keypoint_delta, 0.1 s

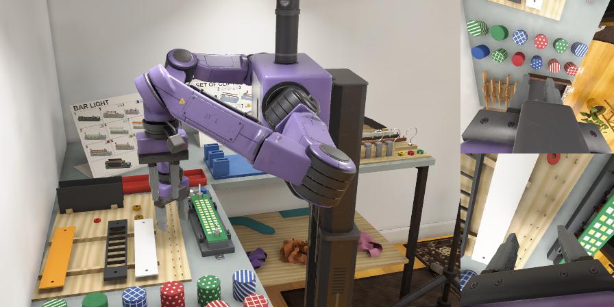R -165 639 1156, 0 100 0, 65 0 76, 68. L -135 407 856, -1 100 0, 97 1 25, 28. Base. Camera 1540, 0 36 93, 100 1 0

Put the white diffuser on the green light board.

R461502510483500519517500480 L500500500500500500500500500 B500500500
